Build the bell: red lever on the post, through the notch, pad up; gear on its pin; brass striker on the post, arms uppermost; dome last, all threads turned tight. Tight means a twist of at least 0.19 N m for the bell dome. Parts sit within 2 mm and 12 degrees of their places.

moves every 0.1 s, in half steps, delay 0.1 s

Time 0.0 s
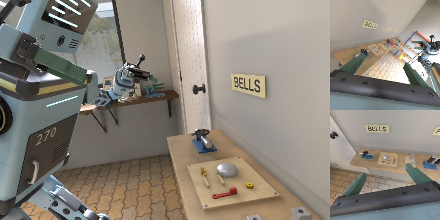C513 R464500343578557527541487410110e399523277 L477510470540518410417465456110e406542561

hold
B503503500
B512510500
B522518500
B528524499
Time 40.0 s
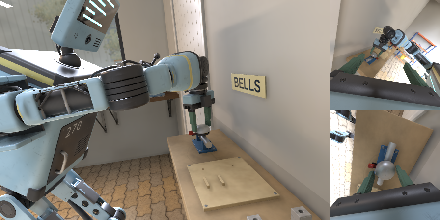C513 R529560419500600500582500557059e479508361 L496510482539518410417465457110e425542573

hold
R500500500500500500489
hold
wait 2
R499504499500526500500e500492500
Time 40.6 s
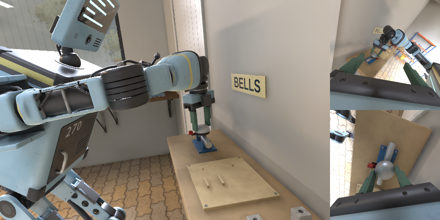C513 R530559419500600500582500557052e479508361 L496510482539518410417465457110e425542573

R499504499500570500500
R499504499500600500500
R499504499500610500500
R499504499500610500500
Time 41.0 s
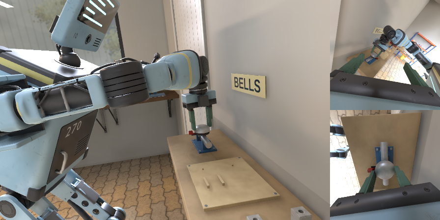C513 R530559419501600500600499506052e479506361 L496510482539518410417465457110e425542573

R499504499501610501500
R497504497501612501500
R497506497499610501500
R499506499499610501500
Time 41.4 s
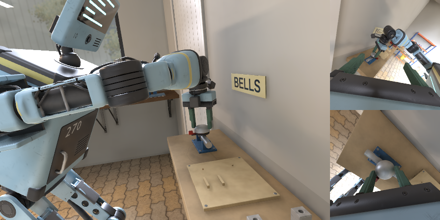C513 R530559419501600501571500430051e479506360 L496510482539518410417465457110e425542573

R497506500499610501500
R497506500500610500500
R496506498501610501500
R497506497500612503500e499492501
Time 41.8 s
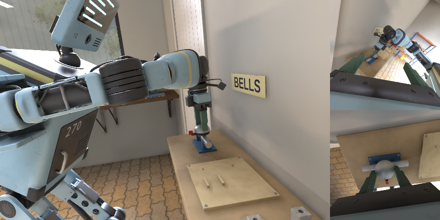C513 R530559419501600500497500400051e479505360 L496510482539518410417465457110e425542573

R499506499500610503500
R499506499499610501500
R499506499499610501500
R497506497499610501500
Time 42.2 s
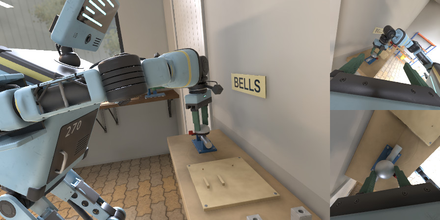C513 R530559419500600500424500435051e478503361 L496510482539518410417465457110e425542572

R497506497500612500500
R497506497500610500500
R497506497500610503500
R497506497500588503500
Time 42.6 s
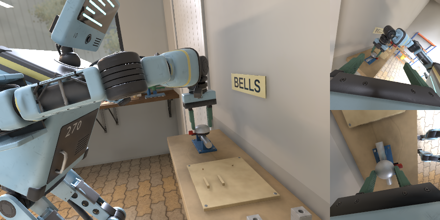C513 R530559419501600500401501513051e478502361 L496510482539518410417465457110e425542572

R497506497499542501500
hold
hold
R496506498499500501508
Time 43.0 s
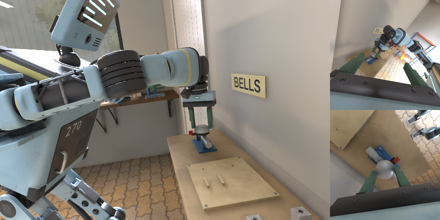C513 R530559419500600500409500541050e478501361 L496510482539518410417465457110e425542572

hold
hold
hold
R500500500500492500500
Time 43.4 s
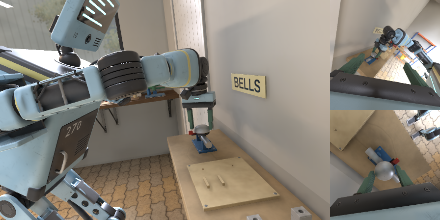C513 R529560419500600500409500541058e478502361 L496510482539518410417465457110e425542572

R500498500500454500500e500496500
R500498500500412500500
R500498500500394500500
R500498500500392500500
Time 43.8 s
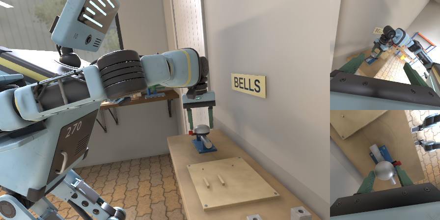C513 R529559419500600500401500486058e478502361 L496510482539518410417465457110e425542573

R500500500500392500500
R500500500500390500500
R500500500500390500500
R500500500500390500500
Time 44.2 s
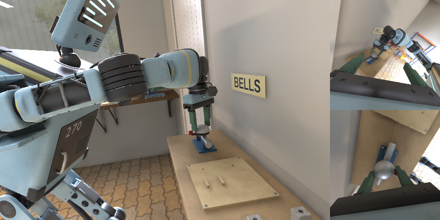C513 R529559419500600500443500418058e478504361 L496510482539518410417465457110e425542573

R501500501500390500500
R503500500500392500500
R500500500499392499500
R500500500499390499500
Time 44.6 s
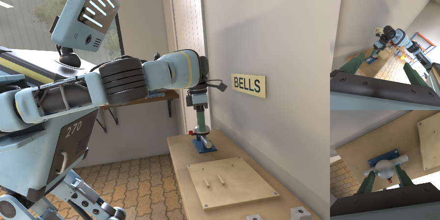C513 R530559419500600500512500401058e479506360 L496510482539518410417465457110e425542573

R500500500500390500500
R500500500499392501500
R500500500499390501500e499498501
R500500500500390500500
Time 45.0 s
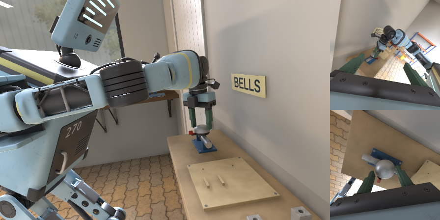C513 R529559419500600500588500452058e479506361 L496510482539518410417465457110e425542573

R500500500500390500500
R500502500500390500500
R500500500500390500500
R500500500500392500500
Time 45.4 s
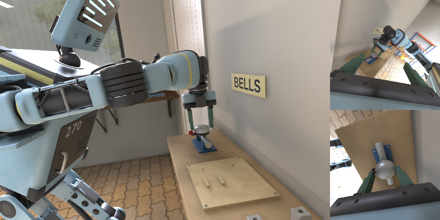C513 R529559419500600500594500533058e479507360 L496510482539518410417465457110e425542573

R500500500500392500500
R500500500499390501500
R500500500499390501500
R500502500500390500500
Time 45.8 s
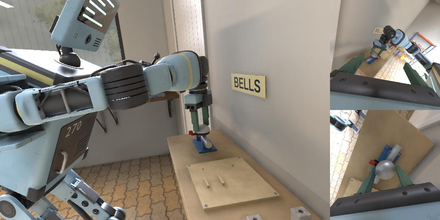C513 R529559419500600500548500587058e479508361 L496510482539518410417465457110e425542573

R500502500500390500500
R500502500500390500500
R500502500500390500500
R500502500500400500500
